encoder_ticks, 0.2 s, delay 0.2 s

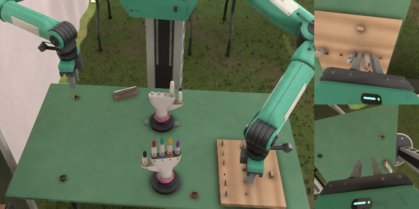R joints 70 62 -81 129 -103 88 -28, 434 -259 178, -1 1 -100, -100 -8 1, 31. L joints 77 48 -101 76 -94 68 119, 655 392 51, 0 1 -100, 100 1 0, 32. Torso joints 669. Base. Camera 1388 207 1094, -69 -12 -71, -16 99 -1
2841,2749,1126,3512,881,3054,1725,31,2925,2600,899,2909,976,2823,3406,32,669,0,0,2048

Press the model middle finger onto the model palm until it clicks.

2841,2749,1126,3511,881,3054,1725,31,2925,2600,899,2909,976,2824,3406,0,669,0,0,2048
